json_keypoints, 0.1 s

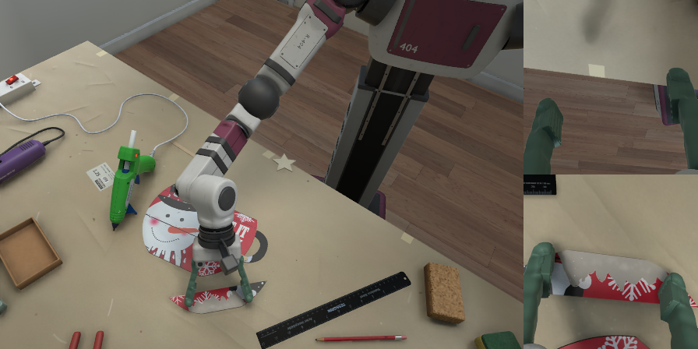R 631 -309 18, 55 19 -81, 33 -94 0, 100. L 530 383 103, 0 0 -100, 0 -100 0, 100. Camera 850 -211 710, -61 -10 -79, -25 97 6
{"right": {"points": [564.3, -332.1, 115.6, 610.7, -252.4, 18.1, 650.7, -365.5, 18.6]}, "left": {"points": [529.7, 383.1, 223.2, 530.1, 323.0, 103.2, 530.1, 443.0, 103.1]}}

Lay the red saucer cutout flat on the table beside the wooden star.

{"right": {"points": [561.7, -313.7, 107.7, 590.1, -231.1, 5.8, 645.6, -337.6, 5.7]}, "left": {"points": [532.1, 382.8, 222.0, 532.0, 322.7, 102.0, 532.1, 442.7, 102.0]}}
